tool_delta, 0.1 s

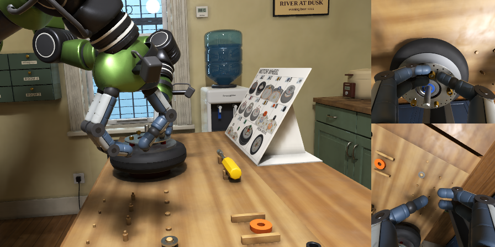R -76 115 414, 0 100 0, -81 0 -59, 16, tips 0 -17 130, 12 16 131, -12 16 131. L -65 176 772, -1 100 1, -12 1 -99, 10, tips 0 15 130, 12 -12 131, -12 -13 131. Base. Camera 284, -1 18 98, 100 4 0

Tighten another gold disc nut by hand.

R500500500500500500501t500501500i500500500m500500500 L501501500499501432499t500499500i500500500m500501500 B500500500
